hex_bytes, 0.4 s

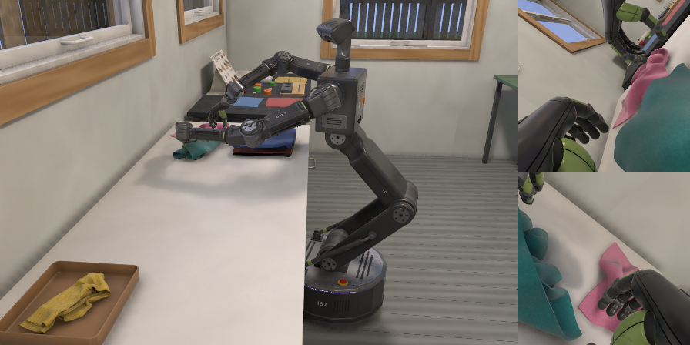R -197 645 2177, 5 99 13, -93 0 37, 42, tips 15 18 124, 21 76 125, 4 75 125, -13 76 122, -28 78 109. L -340 660 2012, -28 77 57, -8 57 -82, 55, tips 15 -12 124, 21 -82 125, 4 -82 125, -13 -83 122, -28 -85 109. Base. Camera 1534, 0 38 93, 100 0 0

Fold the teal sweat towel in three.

80080080080080080090980080080080080080080080080080080080080080080081F8518B28008008006C0800800800800800800800800800800800800800800800800800800
